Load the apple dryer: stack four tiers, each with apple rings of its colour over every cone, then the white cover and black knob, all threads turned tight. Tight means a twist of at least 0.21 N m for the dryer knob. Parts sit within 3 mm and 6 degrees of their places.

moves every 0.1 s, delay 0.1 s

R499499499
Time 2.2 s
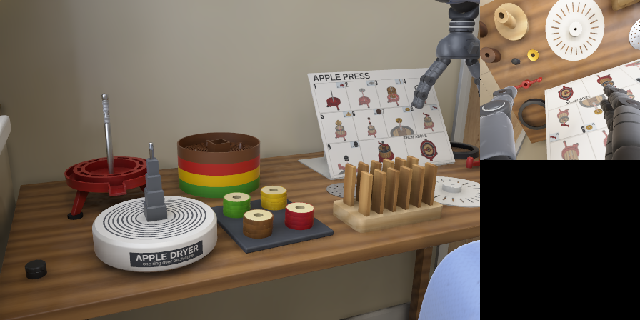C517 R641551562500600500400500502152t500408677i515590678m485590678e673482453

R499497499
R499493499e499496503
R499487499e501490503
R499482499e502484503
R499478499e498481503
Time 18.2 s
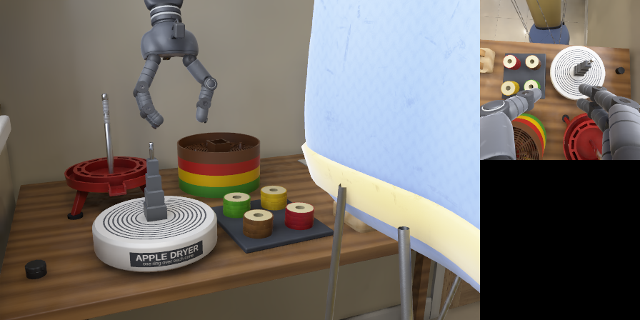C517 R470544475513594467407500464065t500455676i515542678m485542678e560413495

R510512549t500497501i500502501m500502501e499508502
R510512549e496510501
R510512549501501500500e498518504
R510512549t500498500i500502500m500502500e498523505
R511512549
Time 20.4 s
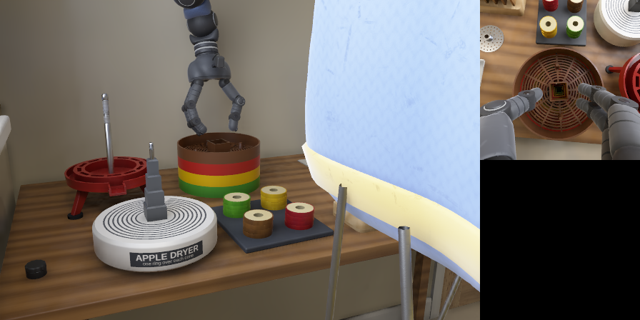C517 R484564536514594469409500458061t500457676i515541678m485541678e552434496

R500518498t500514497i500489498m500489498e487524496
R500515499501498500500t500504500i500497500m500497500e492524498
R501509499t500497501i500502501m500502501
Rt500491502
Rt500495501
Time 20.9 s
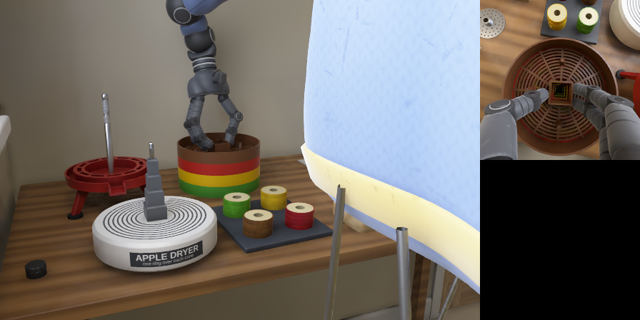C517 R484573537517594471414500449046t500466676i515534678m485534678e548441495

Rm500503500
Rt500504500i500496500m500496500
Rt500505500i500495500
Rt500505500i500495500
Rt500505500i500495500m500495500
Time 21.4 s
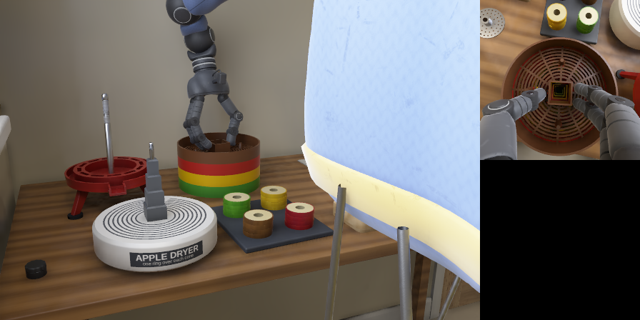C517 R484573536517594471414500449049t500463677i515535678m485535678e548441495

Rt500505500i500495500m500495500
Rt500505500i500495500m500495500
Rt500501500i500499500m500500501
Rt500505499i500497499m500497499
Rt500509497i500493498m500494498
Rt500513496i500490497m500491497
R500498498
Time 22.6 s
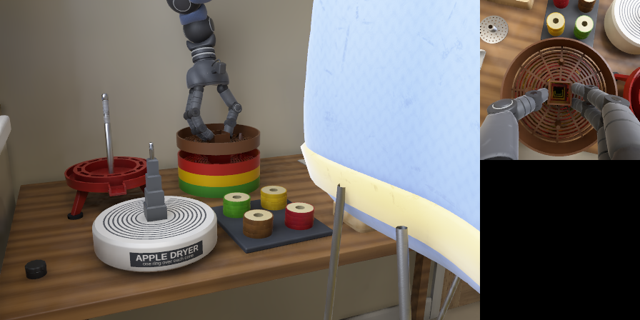C517 R483564534517594471414500450038t500469676i515529678m485530678e551436496

R490463460499503499500
R488467454500503499500
R487471451500503500500e508482500
R487475449499503500500e507486500
R486478447499503500500e503490499
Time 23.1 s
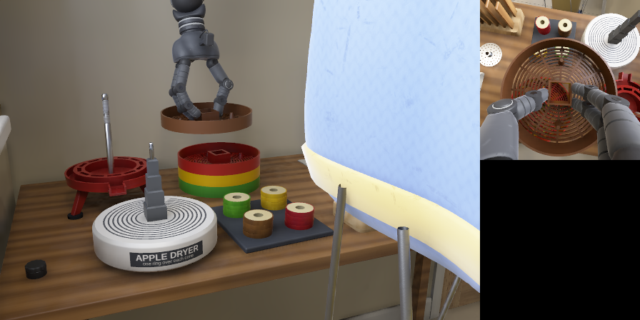C517 R478548512515594471411500454038t500469676i515529678m485530678e559422497

R486481447499503500500
R486484446499503500500
R485487445499503500500e495490495
R485490444499503500500e490490493
R485492444499503500500e491496495
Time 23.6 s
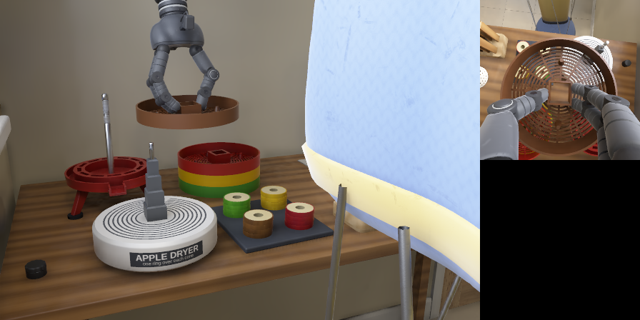C517 R470539485514594470409500459038t500469676i515529678m485530678e561416497

R485495445499503500500e490505497
R486497446499503500500e489510498
R486500447499503500500e486512497
R487502453e487511497
R489503461499502500500e487511497
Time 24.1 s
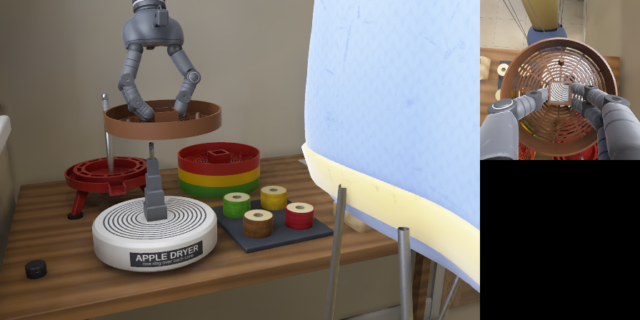C517 R463538457513594469407500463038t500469676i515529678m485530678e556416494

R493502473
R496502482
R498500491
R499499496
hold
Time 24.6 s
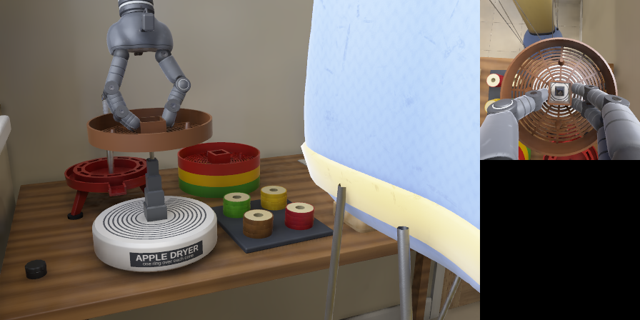C517 R460540447512594468406500465038t500469676i515529678m485530678e552419493

hold
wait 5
R498508500
R497519501
R497530501
R498536500e492524501
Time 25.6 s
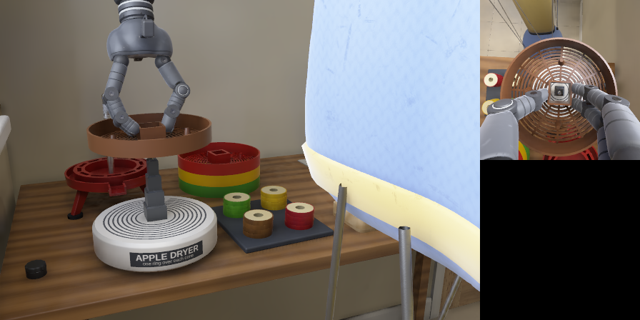C517 R460544447512594468406500465038t500469676i515529678m485530678e551422493

R500540499e491525500
R500538499
R500532498
R500526498
R500520499
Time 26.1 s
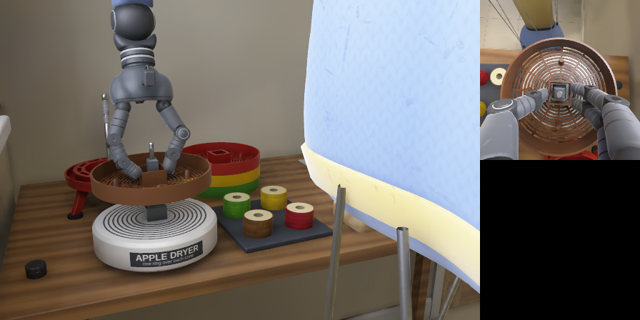C517 R459563448512594468406500465038t500469676i515529678m485530678e547435494

R499517499
R500514499
R500512499
R500511499e497507499
R499511498e496506499
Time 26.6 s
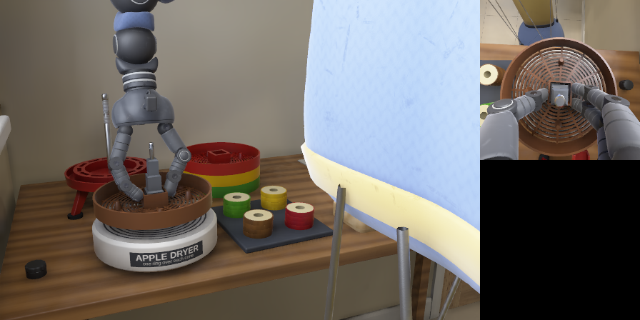C517 R459573448512594468406500465038t500469676i515529678m485530678e546442494

R499511498
R499510499
hold
hold
hold
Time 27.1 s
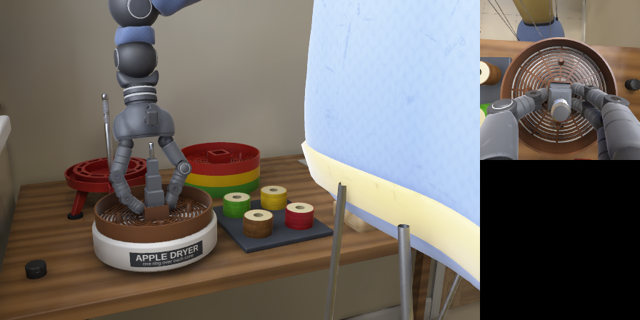C517 R459578448512594468406500465038t500468676i515529678m485529678e545445493

R500500498t500509498i500493498m500494499
Rt500503499i500498499m500498499
Rt500499500i500501500m500501500
Rt500498500i500502500m500502500
Rt500497500i500503500m500504500
Rt500496500i500504500m500505500
Rt500493500i500507500m500509501
Rt500496500i500506500m500510501
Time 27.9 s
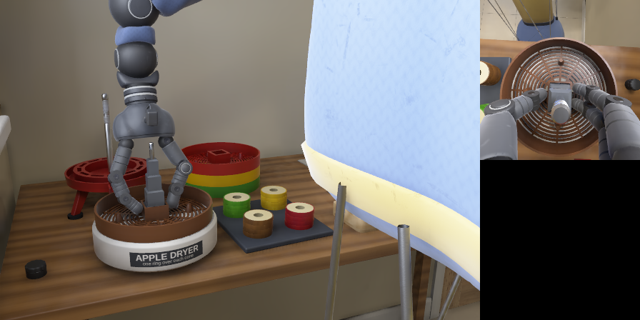C517 R459579448512594468406500465046t500464677i515533678m485532677e545445494

Rm500510501
Rm500508501
Rm500506501
hold
R499498499
R499489499m500504502
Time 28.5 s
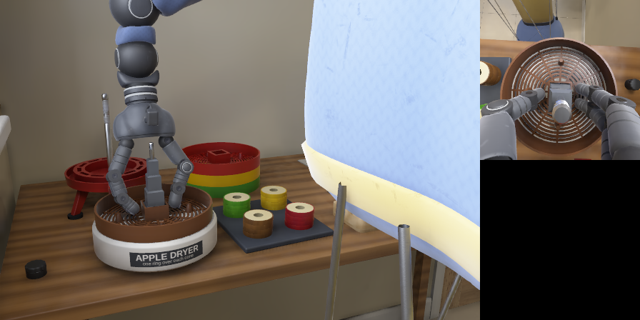C517 R459578448512594468406500465056t500461677i515538678m485540678e545445494

R500478499m500501501
R501462499501503500500m500497500
R502451498502507501500m500495499e517472506
R506444499503512501500e526468509
R511444499504516501500e532472511
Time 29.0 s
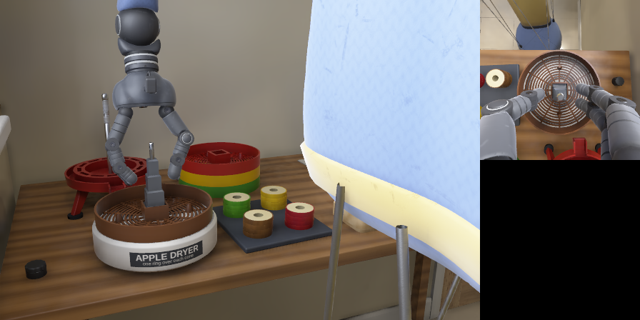C517 R460562448509595469404499471056t500461677i515538678m485540678e550436495

R521450501505518501500e541477514
R532460503505518500500e546481515
R543484505504519500500e551495517
R548508506504519500500
R548527505504518499500
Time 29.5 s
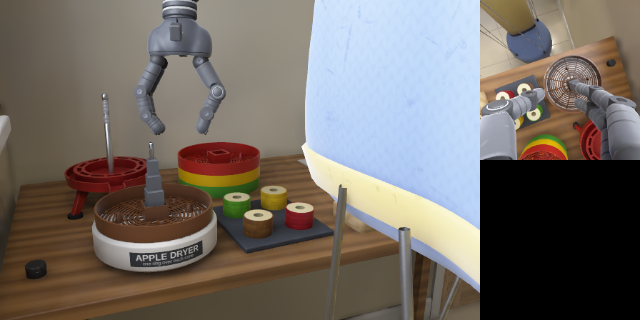C517 R475544450498597477400499505055t500461677i515538678m485539678e572424503

R545534505505518499500
R541538504505518498500e532525511
R539539503505518498500e529524509
R536538503504517498500e526525507
R533535503504514498500e523525506
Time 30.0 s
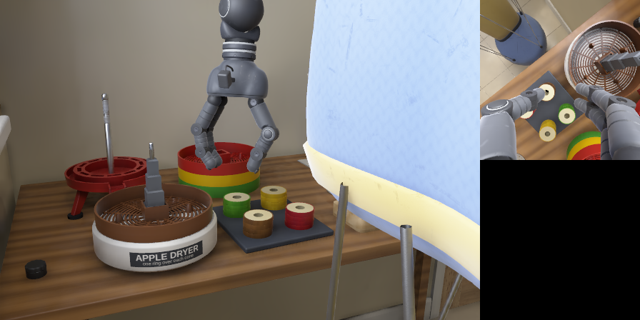C517 R498563453493599486407499537055t500461677i515538678m485538678e592436509

R524525502503509499500e517517504
R515516501
R506508500
hold
hold
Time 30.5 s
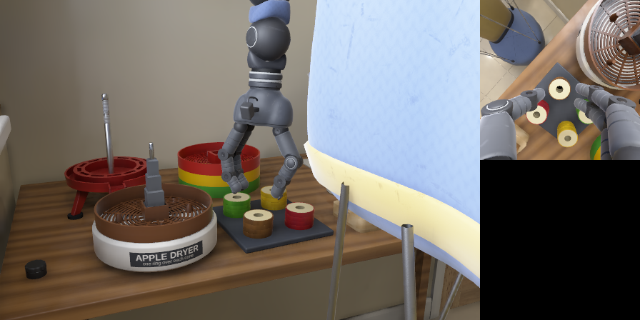C517 R507573455493599490412499547055t500461677i515538678m485538678e599444511

hold
hold
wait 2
R502508499t500495500i500505500m500504500
R503517500
R503523500t500496500i500504500
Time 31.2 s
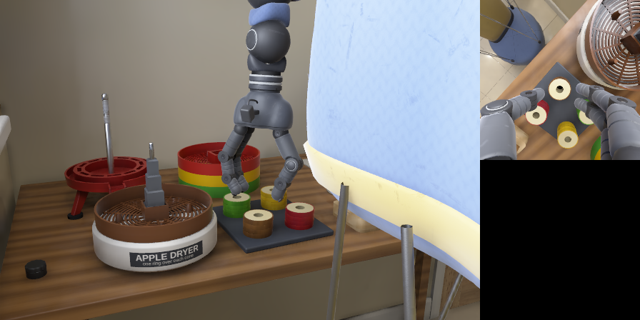C517 R508576455494599490412499547059t500459677i515540678m485540678e599445511

R501524500499500500500
R500522499e499515500
R500518499
R500510498
hold
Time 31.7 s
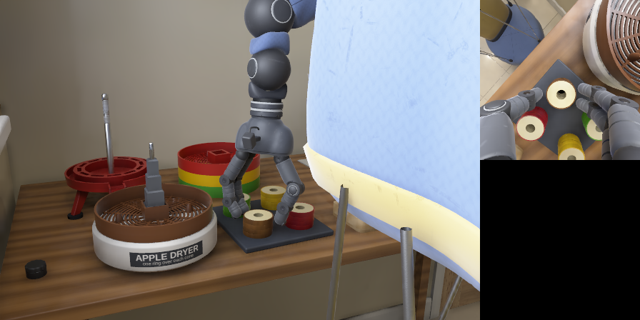C517 R508587455494599489412500547063t500456676i515542678m485542678e599453511

hold
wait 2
R499499499t500504500i500496500m500496500
Rt500505500i500495500m500495500
Rt500505500i500495500
Rt500505500i500495500m500495500
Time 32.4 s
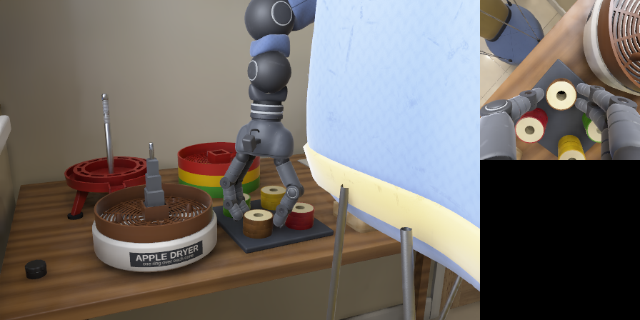C517 R508587455493599489412499547057t500460677i515539678m485539678e599454511

Rt500505500i500495500m500495500
Rt500505500i500495500m500495500
Rt500501500i500499500m500499500
Rt500504499i500498499m500498499
R500497499i500497499m500497499
R500488499t500505499i500496499m500496499
R498477498501499500500
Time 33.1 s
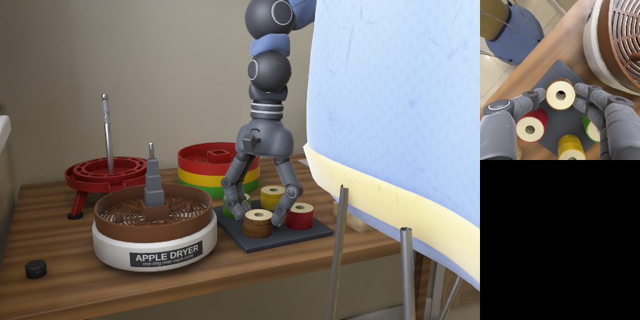C517 R508587455493599489412499547050t500463677i515535678m485536678e599454511

R493464493502494499500
R487457486502488499500e478468495
R475461476503485498500e461467493
R466472468503484498500e446476488
R459485463503483498500e438487485
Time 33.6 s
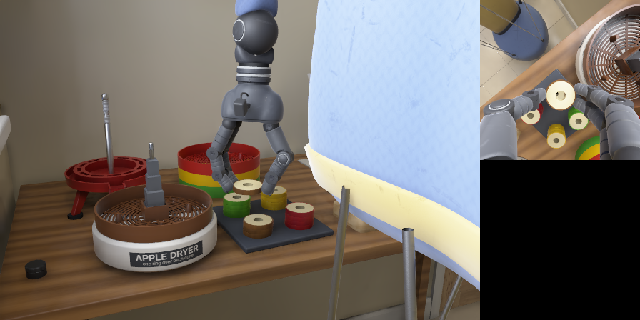C517 R501569448496600492405499531049t500463677i515535678m485536678e590441509

R457495463503482499500e435495480
R456501464504483499500e437499479
R455505467504483500500e438502475
R454507475503484500500e445502475
R456508485503486501500
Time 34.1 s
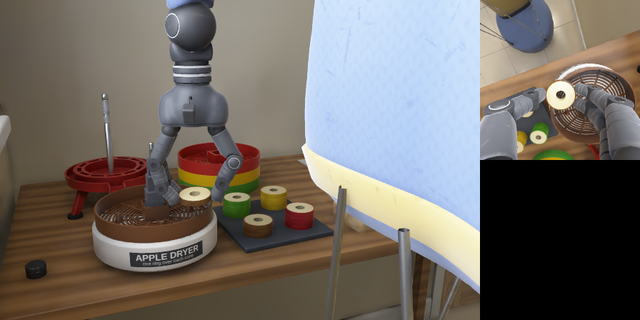C517 R478568431500600497400500500049t500464677i515535678m485536678e555437498

R467506498502491501500
R480502506501496501500
R492499507
hold
R500499500
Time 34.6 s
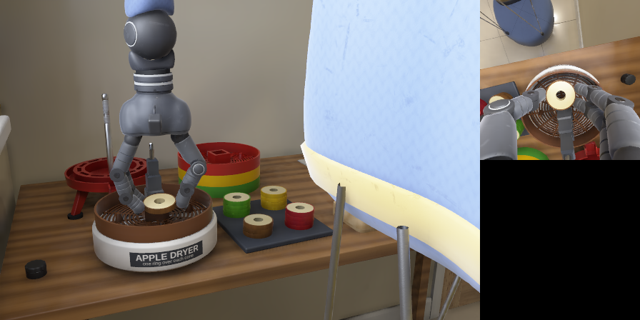C517 R466571431500600499401500489049t500464677i515535678m485536678e543438492

hold
hold
hold
hold
R500505498
R500511497500499500500
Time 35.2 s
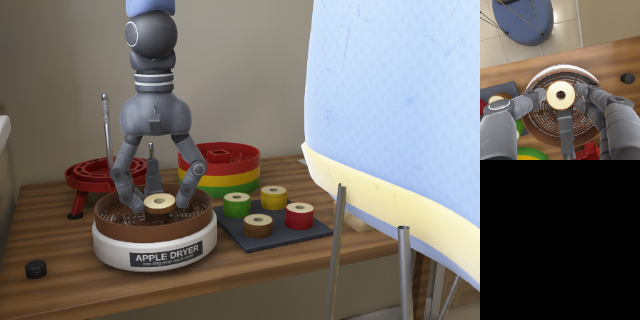C517 R466571431499600500401499489049t500464677i515535678m485536678e543438492

R500514497
R500514499
R500514499501500500500
R501512499e496507498
R500506499
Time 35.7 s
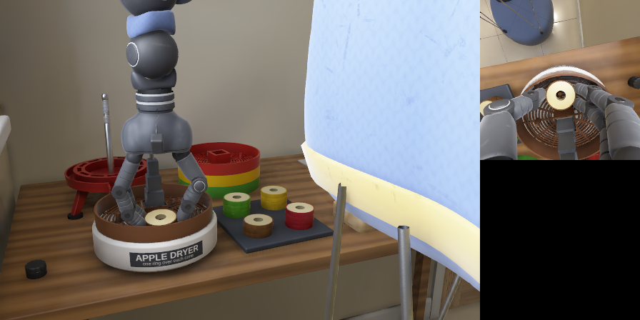C517 R466579431499600500401499488049t500464677i515535678m485536678e542444492

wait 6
Rt500502500i500499500m500498500
Rt500499500i500499500m500499500
Rt500498500i500502500m500502500
Rt500498500i500503500m500503500
hold
